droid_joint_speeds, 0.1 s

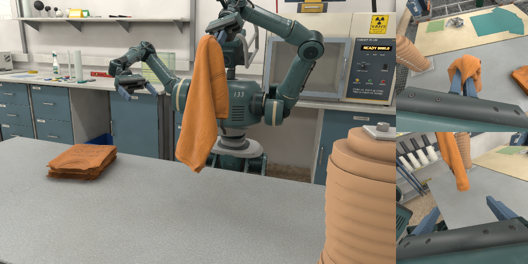R joints 21 134 -21 120 18 52 92, 370 -259 1095, 41 81 -41, 89 -45 -1, 110. L joints 149 21 -95 83 100 -85 37, 469 53 1281, 77 -8 -64, -31 -91 -26, 6. Torso joints 263. Base. Camera 1359 322 1302, -90 -32 -29, -34 94 2

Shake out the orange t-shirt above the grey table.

[0.00, 0.00, 0.00, 0.00, 0.00, 0.00, 0.00, 0.00, 0.06, -0.10, -0.08, -0.01, -0.08, -0.11, 0.27, 0.93, 0.000, 0.000, 0.000, 0.00]
